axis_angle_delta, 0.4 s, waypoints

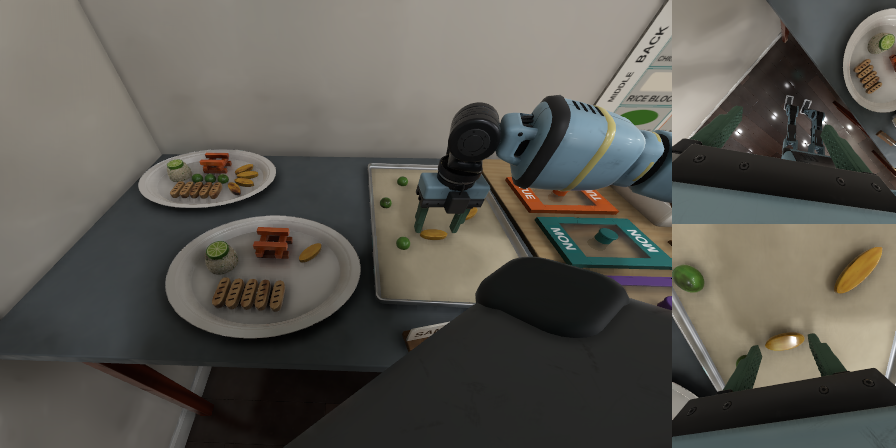R 394 -424 36, 0 -1 -100, -53 -84 1, 65. L 374 256 310, -1 0 -100, 0 -100 0, 110. Base. Head -32 45. Camera 186 -43 425, 60 -37 -71, -53 -85 0

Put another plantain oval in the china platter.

right position: 0.0 0.0 -1.6
left position: 0.0 0.0 0.0
base: 0.0 0.0 0.0
head: 0.1 0.1
